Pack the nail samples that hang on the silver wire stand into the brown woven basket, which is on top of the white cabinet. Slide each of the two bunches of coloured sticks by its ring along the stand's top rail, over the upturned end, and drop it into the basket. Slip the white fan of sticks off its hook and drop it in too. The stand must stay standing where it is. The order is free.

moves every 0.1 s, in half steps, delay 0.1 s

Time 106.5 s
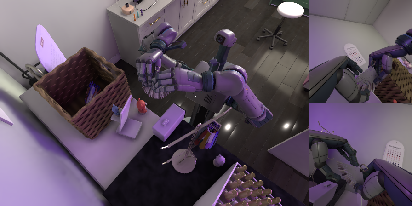C560 R489624344490563423448431450001t515537622i520554621m504552622r488548620l472550606e481677446 L501617336425566508566575504050t515485622i521420623m504420623r487419619l472418606e604673334

R498496504 L535470496
R493490508502502499500 L545466494
R480476517504508495500 L553476488
R468466524505514494500m501498500 L558490481
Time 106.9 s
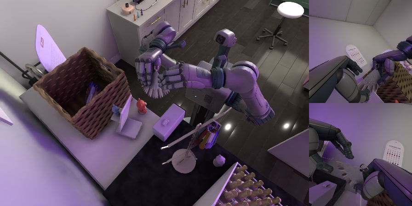C560 R487623345490564424447432450001t515537622i520554621m504552622r488548620l472550606e483675446 L509611335425566508566575504050t515485622i521420623m504420623r487419619l472418606e607671335

R456458531504520495500 L567506473e544520469
R446460531502522493500 L572522463498502501500e553534458
R436466528502524493500 L575530457e560540457
R430474523501526494500 L576532455e561540464
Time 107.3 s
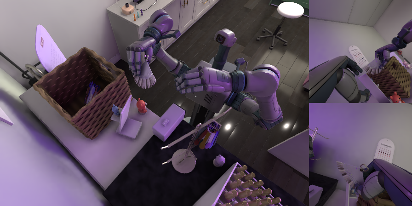C560 R476614352483566427436436457001t515537622i520554621m504552623r488548620l472550606e489670445 L524613329424565508565576503050t515485622i521420623m504420623r487419619l472418606e618677327

R422484519501528492500 L578532457
R418494511503528490500 L576532458500500500500
R418506504504528489500 L576530458
R415518496506528488500 L576530455
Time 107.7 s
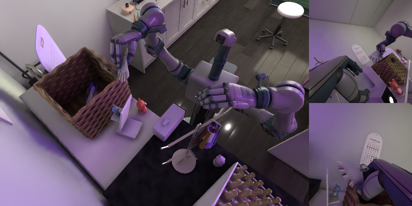C560 R459611356473569433425442470001t515537622i520554621m504552623r488548620l472550606e493667441 L540620319424564507565576503050t515485622i521420623m504420623r487419619l472418606e632686322

R414530492508528487500 L576532455500500500500e546540488
R418540491508528487500 L575532457e543542490
R425550493508528487500 L575532457500500500500e542538493
R435556496508526487500 L578530457e543536498
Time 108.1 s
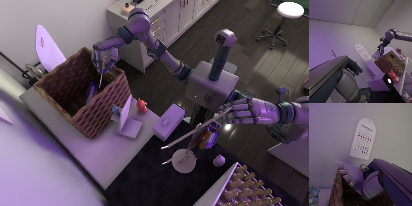C560 R441619355468576443414451484001t515537622i520554621m504552623r488548620l472550606e494667433 L557627310423564507564577504050t515485622i521420623m504420623r487419619l472418606e642695320

R451554502506522491500 L576530461500502500500e538532501
R465548504505518494500 L568528464e532528503
R478534504502512496500 L551520472500500500500
R488522504502508499500 L533512480
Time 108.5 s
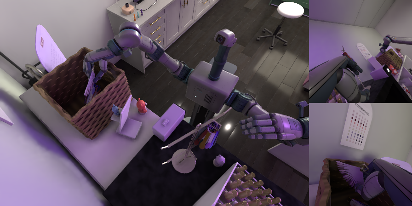C560 R431630355465580452409458495001t515537622i520554621m504552623r488548620l472550606e490669434 L573633302423563508563577503050t515485622i521420623m504420623r487419619l472418606e649701320

R495510504 L514506492
R498502501 L503502498
L500500500
hold
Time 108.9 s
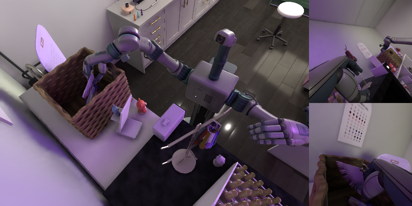C560 R430632356464581453409458497001t515537622i520554621m504552623r488548620l472550606e490669434 L576635300423563507564577503050t515485622i521420623m504420623r487419619l472418606e650701320

hold
Ri500492497r501497498
Rt500507498i500496499m500499499r500498499
Rt499500500i500499500m500501500r500501500
Rt500498500i500501500m500502500r500503501l500502500
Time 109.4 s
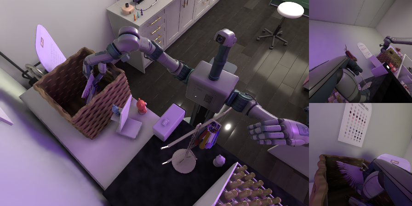C560 R430632356464581453409458497002t515537622i521555621m504552623r487548619l472550606e490669434 L576635300423563507564577503050t515485622i521420623m504420623r487419619l472418606e650701320

Rt500496500i500503501m500504500r500504501l500504501
Rt500490500i499511502m500514501r500513500l500512502
Rt500479500i500518502m500526501r500525500l500527500
Rt500470500i500530500m500528500r500533500l500535496
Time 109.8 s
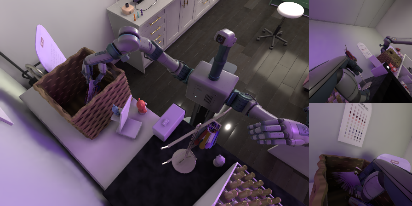C560 R430632356464581453409458497019t515529622i520563623m504562624r487558621l472559608e490669434 L576635300423563507564577503050t515485622i521420623m504420623r487419619l472418606e650701321

Rt500477500i501525499r500525500l498524496
Rt500489500m500514499l501510497
Rt500498499r500508499l501506498
hold
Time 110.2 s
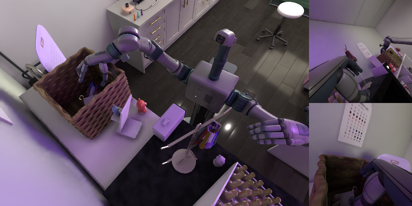C560 R430632356464581453409458497071t515504623i521590623m504589623r487587621l471588604e490669434 L576635300423563507564577503050t515485622i521420623m504420623r487419619l472418606e650701321

Rl500503499
Rt500499500
hold
hold
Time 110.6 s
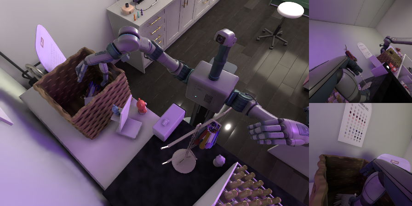C560 R430632356464581453409458497073t515504622i521591622m504592623r487592620l472592603e490669434 L576635300423563507564577503050t515485622i521420623m504420623r487419619l472418606e650701321

hold
R502496499499500498500
R503490500497500500500
R507478500493498500500
R513464500487496500500
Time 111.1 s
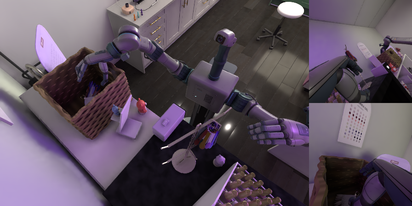C560 R430630355465579451409458498073t515504622i521591622m504592623r487592620l472592603e491669433 L575635300423563507564577503050t515485622i521420623m504420623r487419619l472418606e650701321

R523450498480496497500
R536442495475496496500
R551442492472494496500
R564446489470494497500
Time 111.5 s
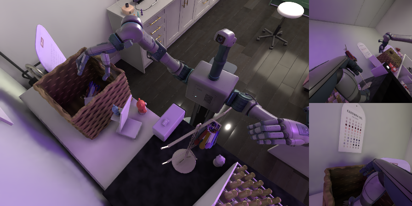C560 R438618354469571436408460501073t515504622i521591622m504592623r487592620l472592603e495666431 L576635300423563507564577503050t515485622i521420623m504420623r487419619l472418606e650701321

R575456484470496497500e506496511
R583468481469496496500e498500514
R586478475471494494500
R584488475471494494500
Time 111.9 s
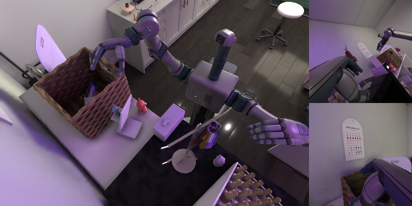C560 R456610349473555421407464507073t515504622i521591622m504592623r487592620l472592603e496665434 L576635300423563507564577503050t515485622i521420623m504420623r487419619l472418606e650701320

R583494471471496494500
R582498469472496493500
R582502466475496494500
R582504463474496495500
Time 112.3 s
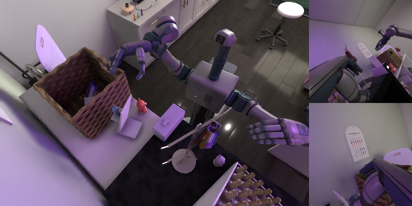C560 R474608342477538411405470511073t515504622i521591622m504592623r487592620l472592603e496665436 L576634300423563507564577503050t515485622i521420623m504420623r487419619l472418606e650701320

R582506459471496494500
R580510457471494492500
R581510455470494493500
R580508450471494494500e509500466
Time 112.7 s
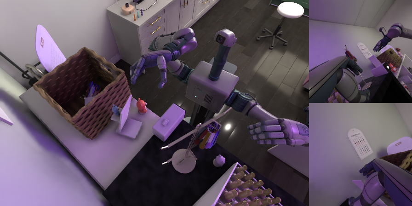C560 R492609333482519404404477514073t515504622i521591622m504592623r487592620l472592603e497665433 L576635300423563507564577503050t515485622i521420623m504420623r487419619l472418606e650701320

R579508446469492496500
R578510441468492494500
R578510441468490494500
R577508440468488494500
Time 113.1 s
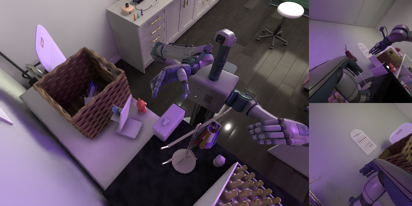C560 R509610320488496401402484513073t515504622i521591622m504592623r487592620l472592603e501665424 L576635300423563507564577503050t515485622i521420623m504420623r487419619l472418606e650701321

R568504441471488494500
R561504444473490498500
R549502456479490498500
R533502470486492498500
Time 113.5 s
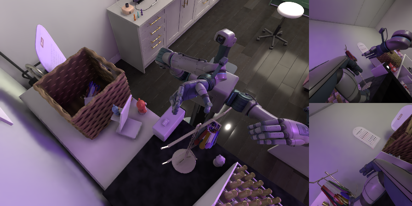C560 R523610308495477403401489507073t515504622i521591622m504592623r487592620l472592603e507666413 L576635300423563507564577503050t515485622i521420623m504420623r487419619l472418606e650701321

R515500486492496499500
R505500496
hold
hold
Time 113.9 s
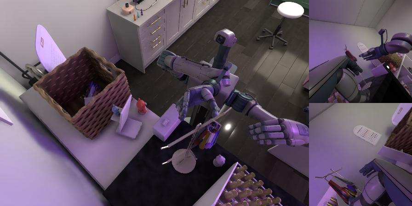C560 R525610306497474404401490506073t515504622i521591622m504592623r487592620l472592603e508666411 L575634300423563507564577503050t515485622i521420623m504420623r487419619l472418606e650701321

hold
R499496488t500502500r500499500l500498501
R498490474502498499500t500508501i500497501m500498500
R497484460503498498500t500502500i500499500m500499500
R497480450503498498500t500507500i500496501m500497500
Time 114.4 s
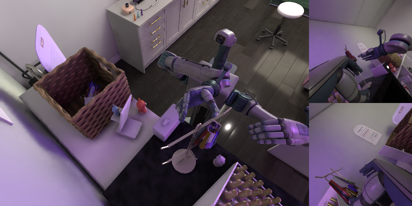C560 R525608303497475403401490505068t515508622i521590623m504591623r487591620l472590604e512667407 L575634300423563507564577503050t515485622i521420623m504420623r487419619l472418606e650701321

R498482447t500497500i499500500m500499500
R498486451t500497500i500501500
R500490460
R499492468500500500500
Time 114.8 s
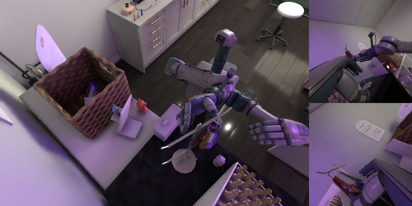C560 R524605292498476403400491504068t515507622i521589623m504589623r487591620l472590604e521670398 L576635300423563507564577503050t515485622i521420623m504420623r487419619l472418606e650701321

R499494478
R499496486
R500498493
R500500497
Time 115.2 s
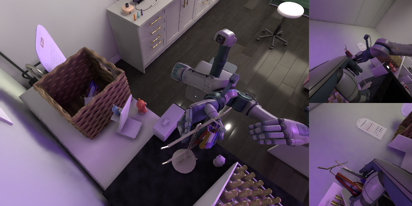C560 R524604287498476403401491504069t515506622i521590623m504590623r487591620l472590604e527672394 L576635300423563507564577503050t515485622i521420623m504420623r487419619l472418606e650701321

hold
hold
Rt500506500i500494500m500494500r500496500l500495502
Rt500512500i500488500m500488500r500490500l501489503
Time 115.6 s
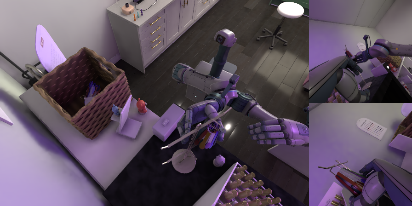C560 R524604287498476403400491504066t515507622i521588623m504588623r487590620l472589604e527672394 L576635300423563507564577503050t515485622i521420623m504420623r487419619l472418606e650701321

Ri500488500m500488500r500490500l501489503
Rt500507500i500488500m500488500r500490499l500489502
Rt500495499i500499500m500500499r500492499l500501500
Rt500503499i500499500m500502499r500495500l501500500
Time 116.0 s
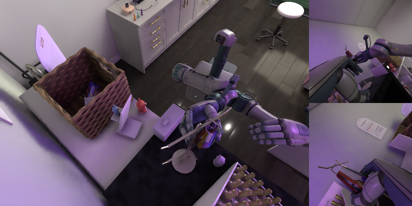C560 R524604287498476403400491504048t516512622i521576623m504576623r487577619l472578607e527672394 L576635300423563507564577503050t515485622i521420623m504420623r487419619l472418606e650701321

Rt500511498i500498500m500500499l501500500
Ri500495500r500498500l500499500
Rt500512498i500490499m500494500r500497499
Rt500514498i500488499m500493500r500496499l500499500
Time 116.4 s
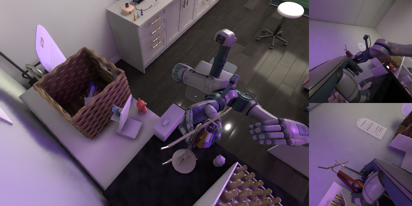C560 R524604287498476403400491504046t516515622i521576623m504576623r487576619l472579607e527672394 L576635300423563507564577503050t515485622i521420623m504420623r487419619l472418606e650701321

Rt500515497m500493499
Rr501498500l500499500
Rm500495499l500493501
Rt499516497
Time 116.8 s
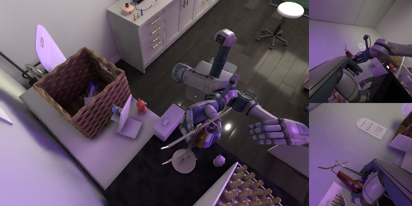C560 R524604287498476403400491504045t516515622i521575623m504574623r488575619l472577607e527672394 L576635300423563507564577503050t515485622i521420623m504420623r487419619l472418606e650701321

hold
Rr500498500l501499500
hold
hold
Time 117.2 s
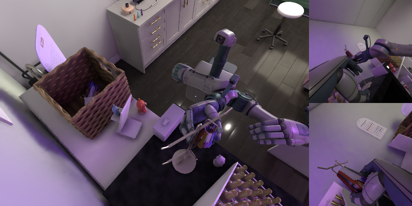C560 R524604287498476403400491504045t517514622i521575623m504574623r488574619l472576608e527672394 L576635300423563507564577503050t515485622i521420623m504420623r487419619l472418606e650701321

R501496502500498500500
R502494503
R507492510500496500500
R515492514500494500500
